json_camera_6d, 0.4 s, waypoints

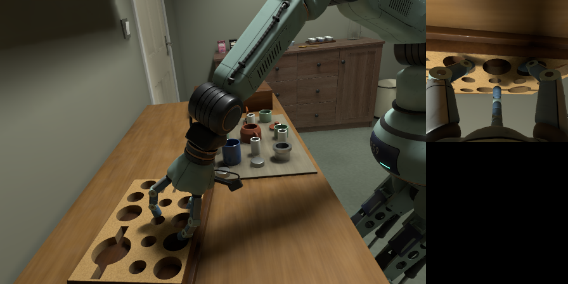R -76 157 616, -32 86 40, -50 21 -84, 74, tips 0 -49 147, 37 29 147, -35 20 146. Base. Camera 437, -11 -90 -41
{"arm": {"position": [-0.076, 0.157, 0.616], "rotation": [0.806, 0.470, -0.360, -0.497, 0.206, -0.843], "gripper": 0.074, "thumb": [0.000, -0.049, 0.147], "index": [0.037, 0.029, 0.147], "middle": [-0.035, 0.020, 0.146]}, "base": [0.000, 0.000, 0.000]}

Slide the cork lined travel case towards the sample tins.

{"arm": {"position": [-0.012, 0.152, 0.613], "rotation": [0.810, 0.462, -0.361, -0.496, 0.211, -0.842], "gripper": 0.054, "thumb": [0.000, -0.038, 0.146], "index": [0.034, 0.014, 0.145], "middle": [-0.031, 0.018, 0.145]}, "base": [0.000, 0.000, 0.000]}
